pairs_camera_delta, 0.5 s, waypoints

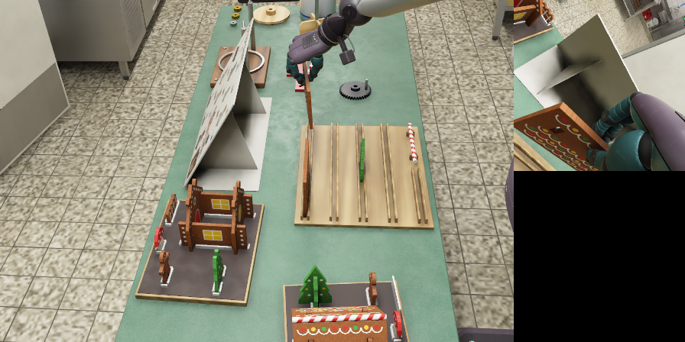R 117 -224 1505, 9 49 87, -100 6 7, 2, tips 15 37 124, 25 54 126, 6 55 125, -10 42 56, -22 42 51. Base. Camera 1058, -6 -76 -64

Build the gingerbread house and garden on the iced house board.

position x=-54 y=+124 z=-158 rotation rx=+8.8 ry=-14.6 rz=-30.4 grip=-2 thumb thumb_x=+4 thumb_y=+27 thumb_z=-11 index index_x=-4 index_y=-14 index_z=-6 middle middle_x=-1 middle_y=-12 middle_z=-6 ring ring_x=+0 ring_y=+0 ring_z=+1 little little_x=+0 little_y=+0 little_z=+0 | base forward=+0 left=+0 turn_left=+0.0
